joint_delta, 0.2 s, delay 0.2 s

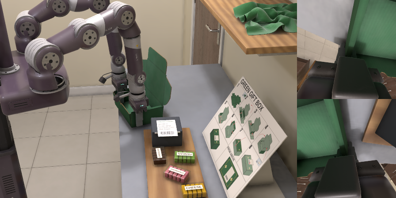R joints -12 73 -9 110 -1 5 14, 425 -107 884, 0 0 -100, -2 -100 0, 13. L joints -11 59 19 94 1 8 10, 421 118 882, -1 0 -100, -1 -100 0, 13. Torso joints 867. Base. Camera -74 -1398 1768, 34 80 -49, 92 -40 -2

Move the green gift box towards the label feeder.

R500500500500509500491496 L500500500500491498509496
